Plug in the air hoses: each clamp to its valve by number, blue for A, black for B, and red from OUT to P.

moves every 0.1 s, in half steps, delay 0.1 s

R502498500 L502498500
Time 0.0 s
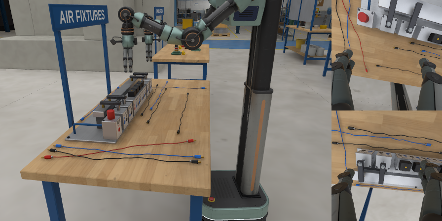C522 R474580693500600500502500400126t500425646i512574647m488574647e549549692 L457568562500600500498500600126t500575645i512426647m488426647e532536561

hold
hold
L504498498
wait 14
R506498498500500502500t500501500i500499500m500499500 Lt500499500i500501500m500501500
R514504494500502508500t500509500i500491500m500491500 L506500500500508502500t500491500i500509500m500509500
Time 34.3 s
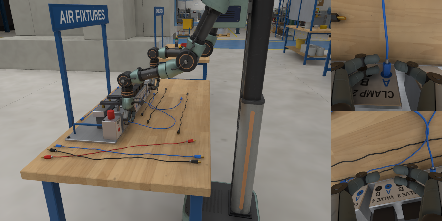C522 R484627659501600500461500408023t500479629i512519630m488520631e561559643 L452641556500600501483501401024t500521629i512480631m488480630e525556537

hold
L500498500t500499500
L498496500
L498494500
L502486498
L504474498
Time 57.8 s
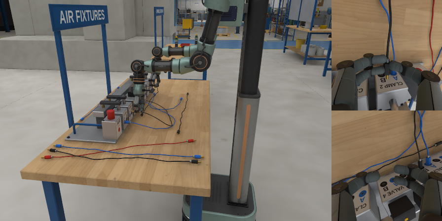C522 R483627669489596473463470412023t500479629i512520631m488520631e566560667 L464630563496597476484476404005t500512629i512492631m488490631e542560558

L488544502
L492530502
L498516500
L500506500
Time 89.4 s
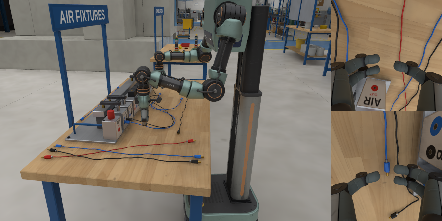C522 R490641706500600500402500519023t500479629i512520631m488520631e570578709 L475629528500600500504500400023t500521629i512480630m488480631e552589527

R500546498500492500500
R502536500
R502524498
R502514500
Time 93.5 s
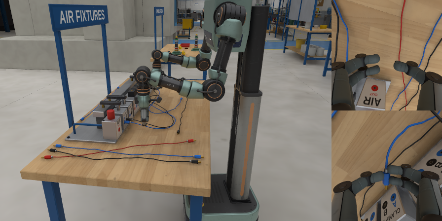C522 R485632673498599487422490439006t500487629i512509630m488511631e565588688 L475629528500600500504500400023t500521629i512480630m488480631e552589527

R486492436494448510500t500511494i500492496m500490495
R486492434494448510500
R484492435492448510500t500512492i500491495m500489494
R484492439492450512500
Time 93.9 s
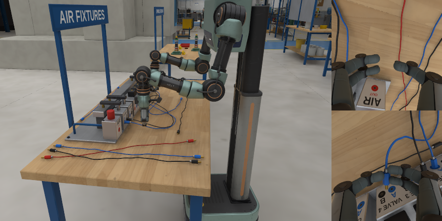C522 R482631660497598481451482415006t500487630i512509630m488511631e562591675 L475629528500600500504500400023t500521629i512480630m488480631e552589527

R484498443494454512500
R484510455496464510500t500513491i500490494m500488493
R485524469496474508500
R488536486498486504500
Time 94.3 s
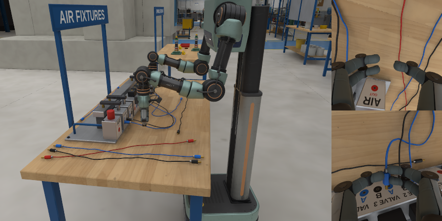C522 R478632649496597476480476405006t500487630i512509630m488511631e558592664 L475629528500600500504500400023t500521629i512480630m488480631e552589527

R490540498t500514490i500489493m500487492
R492530502
R496518502t500515489i500488493m500486491
R498506500
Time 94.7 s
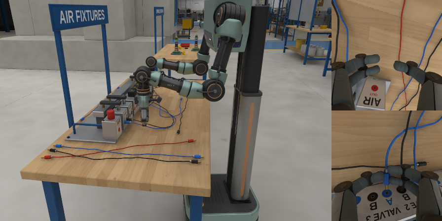C522 R475640648496597476484475404006t500487630i512509630m488511631e557592662 L475629528500600500504500400023t500521629i512480630m488480631e552589527

Rt500516488m500485491
R502498500
Rt500517488i500487492
Rt500517487m500484490
R498500502500498500500
R494500502t500518486i500486491m500483489
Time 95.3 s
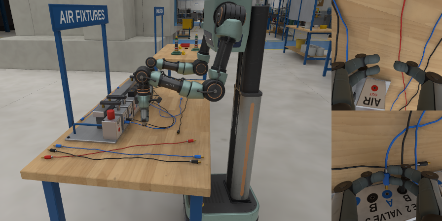C522 R475640648496597476484475404006t500487630i512509630m488511631e557592662 L475629528500600500504500400023t500521629i512480630m488480631e552589527

R490500504500496500500
R486500504500496500500
R484500505500496500500t500519485i500485490m500482488
R482500505
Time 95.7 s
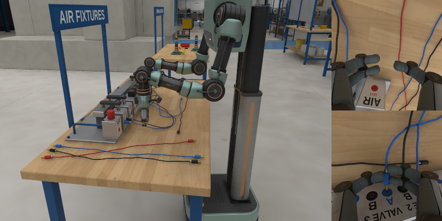C522 R473641648497597476486475404006t500487630i512509630m488511631e554591663 L475629528500600500504500400023t500521629i512480630m488480631e552589527

R482500505t500520484i500484490
R482498505
R476496505t500521483i500483489m500481487
R466494507
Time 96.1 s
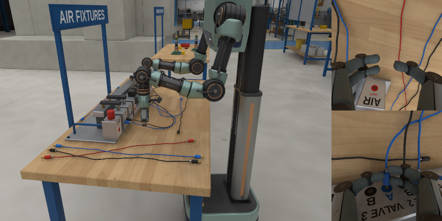C522 R470641649498597475487475404005t500488630i512509630m488511631e551590663 L475629527500600500504500400023t500521629i512480630m488480631e552589527

R460494507
R456492510t500522482i500482487m500480487
R456492510
R460494507
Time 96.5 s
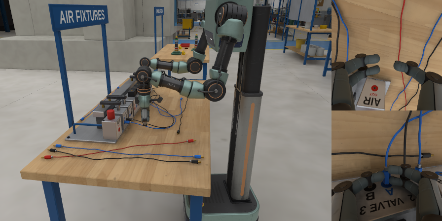C522 R467641649498597475487475404005t500488629i512509631m488511631e546589664 L475629527500600500504500400023t500521629i512480630m488480631e552589527

Rt500523481i500481487m500479486
hold
Rt500523480i500480486m500479485
hold
hold
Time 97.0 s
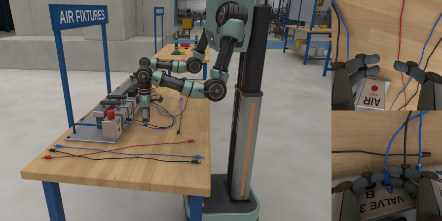C522 R467641649499597476487476404005t500488630i512509631m488511631e546589664 L476629527499600500504500400023t500521629i512480630m488480631e552589527

R472496505
R484496503
R496498502
R506500500500500502500
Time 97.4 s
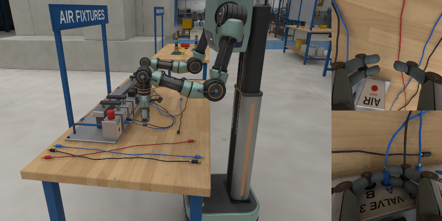C522 R467641649497597476487476404005t500488630i512509630m488511631e547589664 L475629527500600500504500400023t500521629i512480630m488480631e552589527

R506500500
hold
hold
hold
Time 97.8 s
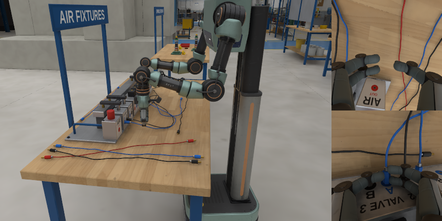C522 R467641649496597476487476404005t500488630i512509630m488511631e549590664 L474629528500600500504500400023t500521629i512480630m488480631e552589527

Rt500519485i500484490m500483489
Rt500507496i500494497m500494497
Rt500499500i500501500m500501500
Rt500498500i500502500m500502500
Rt500496500i500504500m500504500
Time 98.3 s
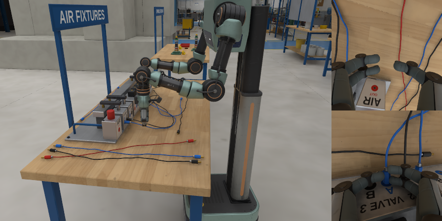C522 R467641649496597476487476404006t500487630i512509631m488511631e549590664 L475629528500600500504500400023t500521629i512480630m488480631e552589527

Rt500495500i500505500m500504500
Rt500492500i500509500m500509500
Rt500495500m500506500
hold
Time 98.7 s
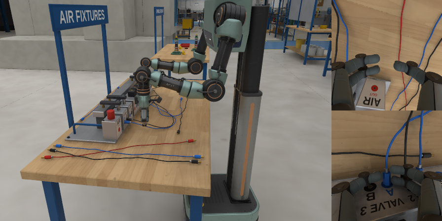C522 R468641649497597476487476404016t500482630i512514631m488516631e549590664 L475629527500600500504500400023t500521629i512480630m488480631e552589527

hold
Rm500500499
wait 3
R500498500
hold
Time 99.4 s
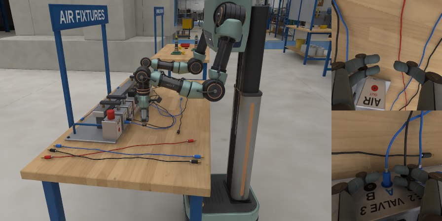C522 R467641649497597476487476404024t500479630i512520631m488520630e549590664 L475629528500600500504500400023t500521629i512480630m488480631e552589527

R500494500
R502486504
R504476506
R510462508
